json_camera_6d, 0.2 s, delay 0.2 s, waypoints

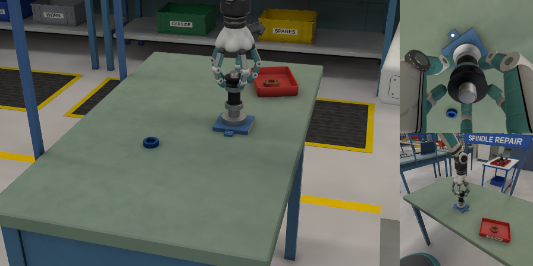R 95 -150 1545, 2 89 46, -26 45 -86, 66, tips 0 -42 147, 39 -13 147, 24 33 147, -24 33 147, -39 -12 147. Base. Camera 724, -2 -89 -46
{"arm": {"position": [0.095, -0.150, 1.545], "rotation": [0.966, 0.104, -0.236, -0.257, 0.450, -0.855], "gripper": 0.066, "thumb": [0.000, -0.042, 0.147], "index": [0.039, -0.013, 0.147], "middle": [0.024, 0.033, 0.147], "ring": [-0.024, 0.033, 0.147], "little": [-0.039, -0.012, 0.147]}, "base": [0.000, 0.000, 0.000]}

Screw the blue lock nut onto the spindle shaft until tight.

{"arm": {"position": [0.094, -0.164, 1.537], "rotation": [0.966, 0.107, -0.234, -0.257, 0.450, -0.855], "gripper": 0.069, "thumb": [0.000, -0.042, 0.147], "index": [0.040, -0.013, 0.147], "middle": [0.026, 0.035, 0.146], "ring": [-0.025, 0.034, 0.147], "little": [-0.040, -0.013, 0.146]}, "base": [-0.001, 0.001, 0.000]}
